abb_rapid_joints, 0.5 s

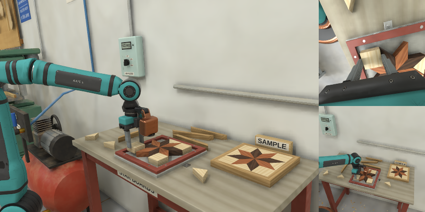R joints 15 -6 112 0 75 51, 565 -131 910, 0 1 -100, 91 41 0, 53. Camera 397 -1138 1291, 26 94 -22, 96 -29 -7
MoveAbsJ [14.8,-6.5,111.7,0.4,74.6,50.6], vmax, fine, tool0;
g_MoveTo 53.4;

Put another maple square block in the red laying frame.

MoveAbsJ [14.7,-5.9,112.3,0.0,73.1,50.3], vmax, fine, tool0;
g_MoveTo 43.4;
